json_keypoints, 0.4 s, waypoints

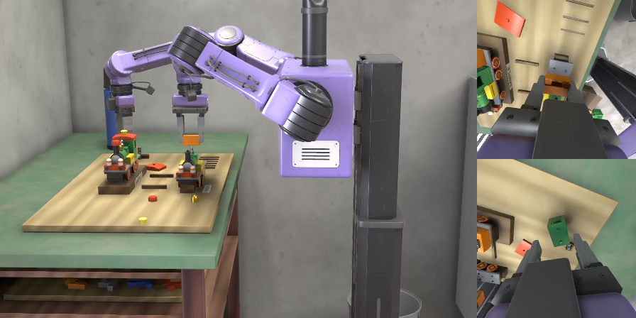R 629 -305 110, -1 1 -100, 51 -86 -1, 66. L 392 -149 133, 0 1 -100, -100 -4 0, 45. Base. Camera 53 1684 526, 11 -96 -24, -99 -11 -2
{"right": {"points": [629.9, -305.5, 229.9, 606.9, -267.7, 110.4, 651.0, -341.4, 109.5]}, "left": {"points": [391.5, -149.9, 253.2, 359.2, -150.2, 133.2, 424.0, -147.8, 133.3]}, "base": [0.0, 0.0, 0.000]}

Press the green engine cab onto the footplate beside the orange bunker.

{"right": {"points": [631.1, -305.4, 225.2, 613.1, -265.4, 105.5, 648.4, -343.7, 104.8]}, "left": {"points": [383.4, -159.5, 211.4, 356.1, -160.4, 91.4, 410.9, -159.1, 91.5]}, "base": [0.2, 0.0, 0.000]}
